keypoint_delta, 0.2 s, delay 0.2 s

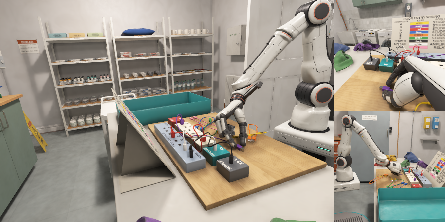R 263 344 655, 13 79 -61, -97 -4 -25, 6, tips 21 47 176, 22 86 178, 9 62 106, -14 57 94, -31 56 84. Base. Camera 388, -2 29 96, 100 6 0

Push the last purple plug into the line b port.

R501508500495499499503499502t500500500i500500500m500500500r500500500l500500499 B500500500
